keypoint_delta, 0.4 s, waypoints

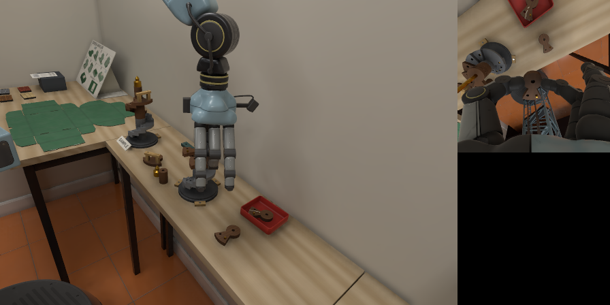R -13 355 568, 2 100 -8, 15 -8 -98, 28, tips 0 -29 158, 30 98 175, 0 23 161, -30 99 175. Camera 550, 4 50 86, 100 -9 0

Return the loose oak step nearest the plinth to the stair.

R480443565496499483511501518t500507497i500497501m500488494r500497501
